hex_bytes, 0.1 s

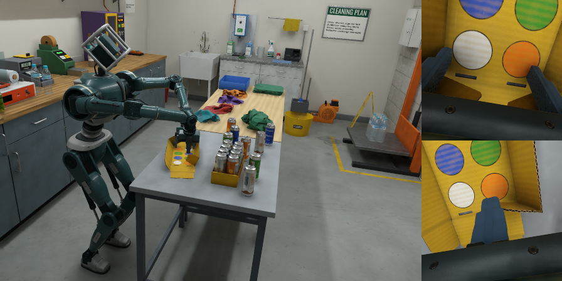R -69 757 1645, -1 98 20, 100 0 3, 0. L -100 823 1850, 0 98 -22, -100 0 -2, 96. Base. Camera 1659, 3 39 92, 100 -7 0

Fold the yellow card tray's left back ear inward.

7AB70E7E286C803816FFF800800800800800800205800800800
